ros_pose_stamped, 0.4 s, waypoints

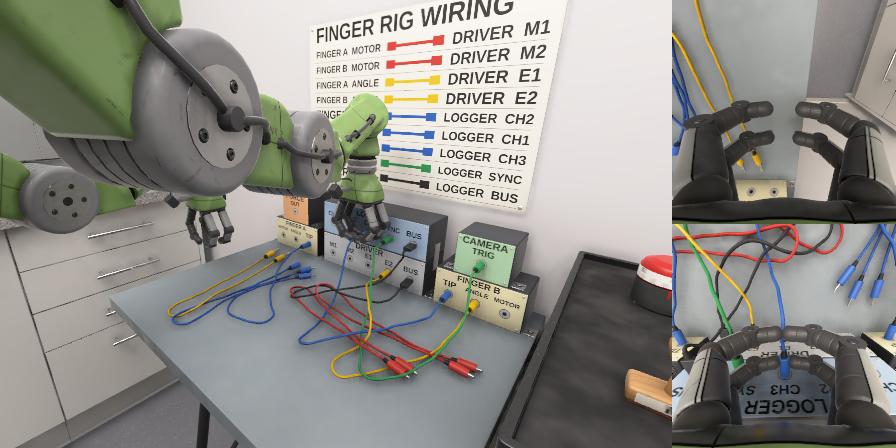R 637 -4 102, 0 0 -100, 1 100 0, 0, tips 19 -8 129, 18 6 129, -18 12 130, -18 -12 130. L 466 311 60, 0 0 -100, 1 100 0, 21, tips 18 18 131, 18 -19 130, -18 -18 131, -18 18 131. Base. Camera 85 -402 370, 73 61 -32, 65 -76 1
right_pose: {position: {x: 0.6372, y: -0.0041, z: 0.1023}, orientation: {x: -0.005, y: -1.000, z: -0.002, w: 0.001}}
right_gripper: {position: 0.0000}
right_thumb: {thumb_x: 0.0187, thumb_y: -0.0083, thumb_z: 0.1291}
right_index: {index_x: 0.0184, index_y: 0.0058, index_z: 0.1294}
right_middle: {middle_x: -0.0184, middle_y: 0.0118, middle_z: 0.1300}
right_ring: {ring_x: -0.0184, ring_y: -0.0116, ring_z: 0.1299}
left_pose: {position: {x: 0.4662, y: 0.3111, z: 0.0599}, orientation: {x: -0.003, y: -1.000, z: -0.001, w: 0.002}}
left_gripper: {position: 0.0210}
left_thumb: {thumb_x: 0.0185, thumb_y: 0.0184, thumb_z: 0.1309}
left_index: {index_x: 0.0184, index_y: -0.0186, index_z: 0.1304}
left_middle: {middle_x: -0.0184, middle_y: -0.0179, middle_z: 0.1306}
left_ring: {ring_x: -0.0184, ring_y: 0.0178, ring_z: 0.1306}
base: {forward: 0.0000, left: 0.0000, turn_left: 0.000}

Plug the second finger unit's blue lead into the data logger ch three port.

right_pose: {position: {x: 0.6375, y: -0.0041, z: 0.1045}, orientation: {x: -0.005, y: -1.000, z: 0.003, w: -0.001}}
right_gripper: {position: 0.0222}
right_thumb: {thumb_x: 0.0187, thumb_y: -0.0187, thumb_z: 0.1310}
right_index: {index_x: 0.0184, index_y: 0.0187, index_z: 0.1308}
right_middle: {middle_x: -0.0184, middle_y: 0.0189, middle_z: 0.1309}
right_ring: {ring_x: -0.0184, ring_y: -0.0183, ring_z: 0.1308}
left_pose: {position: {x: 0.4654, y: 0.3111, z: 0.0600}, orientation: {x: -0.003, y: -1.000, z: 0.000, w: 0.002}}
left_gripper: {position: 0.0212}
left_index: {index_x: 0.0184, index_y: -0.0185, index_z: 0.1305}
left_middle: {middle_x: -0.0184, middle_y: -0.0178, middle_z: 0.1307}
left_ring: {ring_x: -0.0184, ring_y: 0.0177, ring_z: 0.1306}
base: {forward: -0.0001, left: 0.0000, turn_left: 0.000}
